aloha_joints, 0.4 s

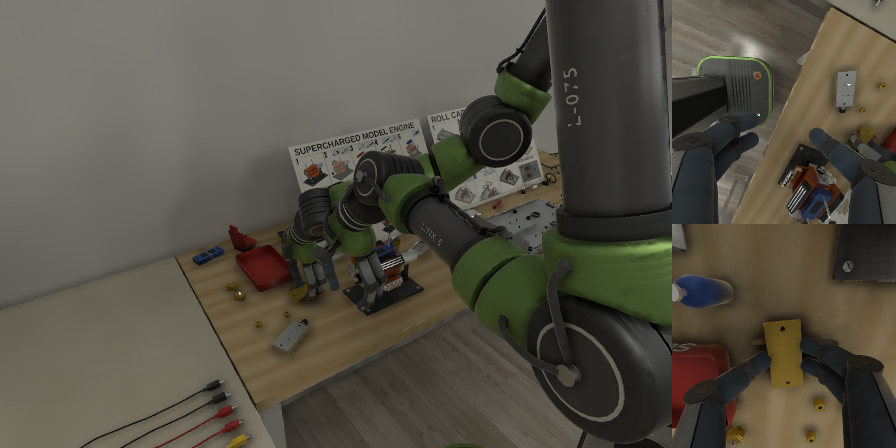R joints -35 18 51 -40 -48 -110, 527 23 798, 0 0 -100, -97 24 0, 28, tips 0 -21 144, 12 23 146, -12 23 147. L joints -29 -30 125 -19 -60 -150, 321 127 951, 0 0 -100, 100 -4 0, 51, tips 0 35 145, 12 -33 147, -12 -34 147. Torso joints 782. Base. Camera -36 601 1421, 55 -68 -50, -79 -61 -3
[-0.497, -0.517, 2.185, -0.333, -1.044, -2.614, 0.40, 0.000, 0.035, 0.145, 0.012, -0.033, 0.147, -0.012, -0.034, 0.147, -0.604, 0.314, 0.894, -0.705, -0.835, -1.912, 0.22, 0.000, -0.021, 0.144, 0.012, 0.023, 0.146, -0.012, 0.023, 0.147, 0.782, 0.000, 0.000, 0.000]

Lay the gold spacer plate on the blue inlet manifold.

[-0.498, -0.517, 2.185, -0.334, -1.044, -2.613, 0.40, 0.000, 0.034, 0.145, 0.012, -0.033, 0.146, -0.012, -0.033, 0.147, -0.605, 0.229, 1.188, -0.621, -1.007, -2.062, 0.10, 0.000, 0.006, 0.131, 0.012, -0.002, 0.137, -0.012, -0.002, 0.137, 0.782, 0.000, 0.000, 0.000]
